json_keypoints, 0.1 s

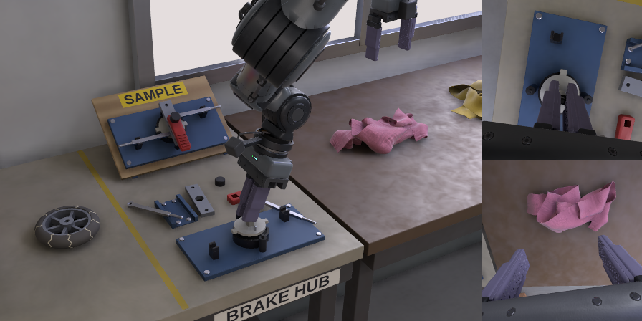R 552 -25 237, 0 0 -100, 28 -96 0, 94. L 313 400 69, -4 34 -94, 99 12 0, 11. Base. Camera -606 781 759, 80 -32 -50, -37 -93 0
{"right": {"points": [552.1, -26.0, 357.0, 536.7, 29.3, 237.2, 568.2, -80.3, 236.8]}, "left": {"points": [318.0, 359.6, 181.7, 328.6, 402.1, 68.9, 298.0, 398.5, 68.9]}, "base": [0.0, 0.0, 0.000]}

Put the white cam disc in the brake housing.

{"right": {"points": [552.2, -26.1, 357.1, 536.7, 29.1, 237.2, 568.2, -80.4, 236.9]}, "left": {"points": [318.6, 358.3, 178.7, 323.8, 400.2, 65.9, 303.9, 397.8, 65.9]}, "base": [0.0, 0.2, 0.000]}
